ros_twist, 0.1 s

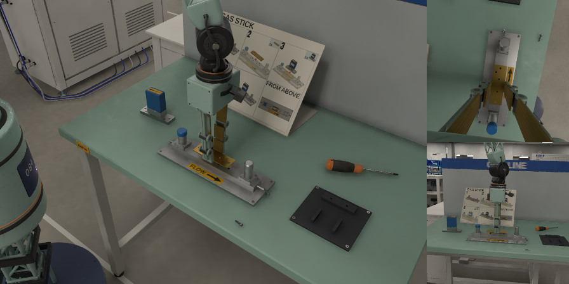R 659 -76 954, 0 0 -100, -74 -67 0, 38. Camera 499 -928 1692, 14 76 -63, 98 -18 0

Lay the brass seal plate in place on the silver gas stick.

twist: {linear: {x: 0.000, y: 0.002, z: -0.023}, angular: {x: 0.00, y: 0.00, z: 0.00}}
gripper: {position: 0.029}
